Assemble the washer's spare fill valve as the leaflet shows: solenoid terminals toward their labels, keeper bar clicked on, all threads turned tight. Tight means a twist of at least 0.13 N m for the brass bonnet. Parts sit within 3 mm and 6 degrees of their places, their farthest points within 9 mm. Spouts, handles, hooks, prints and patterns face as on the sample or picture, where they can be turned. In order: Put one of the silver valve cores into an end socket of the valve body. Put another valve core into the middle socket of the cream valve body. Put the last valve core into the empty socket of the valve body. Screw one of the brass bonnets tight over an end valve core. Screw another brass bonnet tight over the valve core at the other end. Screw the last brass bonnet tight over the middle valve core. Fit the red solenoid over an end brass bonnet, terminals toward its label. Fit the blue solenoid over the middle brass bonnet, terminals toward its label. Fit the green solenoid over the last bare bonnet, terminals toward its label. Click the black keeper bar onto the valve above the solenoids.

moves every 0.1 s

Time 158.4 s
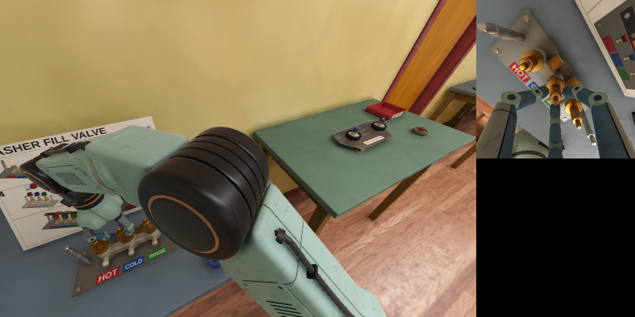C541 R417621303500600499558500582026t500479646i518511646m481510647e495535274

R500500500500445500500m500501500
R500500500500446500500
R500500500500445500500
R500500500500445500500
R500500500500445500500
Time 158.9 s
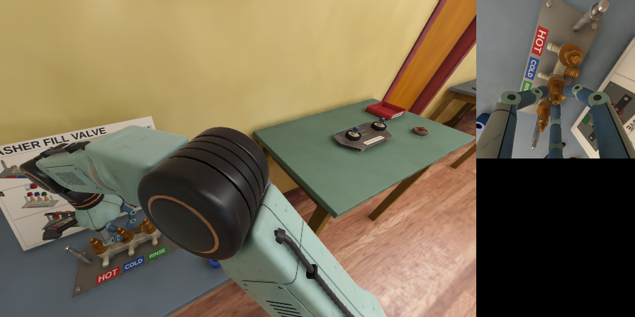C541 R417621303501600499459501591027t500478647i519511647m481511647e495535274

R500500500500445500500
R500500500500445500500
R500500501500445500500
R500500501500446500500
R500500500500444500500
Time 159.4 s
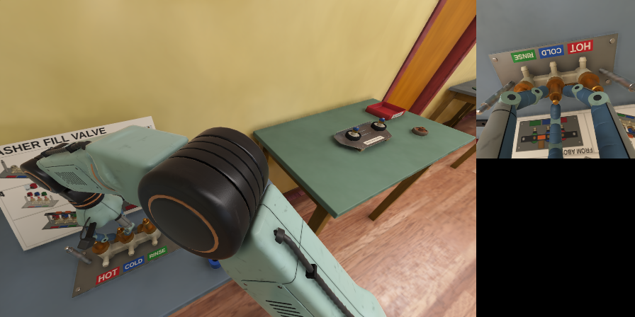C541 R417621303501600499401501511027t500478647i519511647m481511647e495535274

R500500500500445500500
R500500500500446500500
R500500500500446500500
R500500500500445500500
R500500500500444500500
